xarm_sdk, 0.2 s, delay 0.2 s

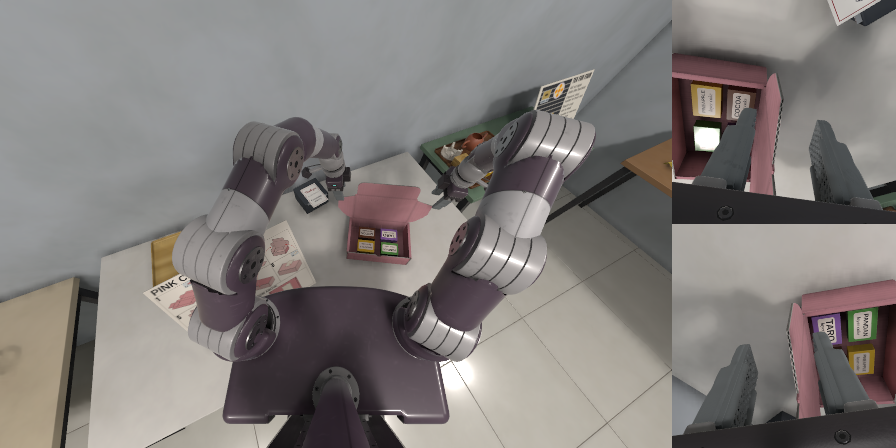R 473 -352 238, 13 14 -98, -98 14 -11, 47. L 509 -17 239, 11 -17 -98, 99 -9 12, 45. Base. Head 0 60. Camera 10 -2 869, 50 0 -87, 0 -100 0
right.set_servo_cartesian([473.4, -352.5, 238.2, -173.4, 9.1, -97.1])
right.set_gripper_position(423)
left.set_servo_cartesian([509.4, -17.0, 238.7, 172.9, 8.9, 83.5])
left.set_gripper_position(406)
base.move(0.0, 0.0, 0.0)
head.move(0.0, 59.9)

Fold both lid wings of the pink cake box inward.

right.set_servo_cartesian([474.0, -349.0, 203.2, -179.3, 9.0, -96.7])
right.set_gripper_position(378)
left.set_servo_cartesian([509.9, -15.4, 203.8, 179.4, 8.7, 83.9])
left.set_gripper_position(379)
base.move(0.0, -0.2, 0.0)
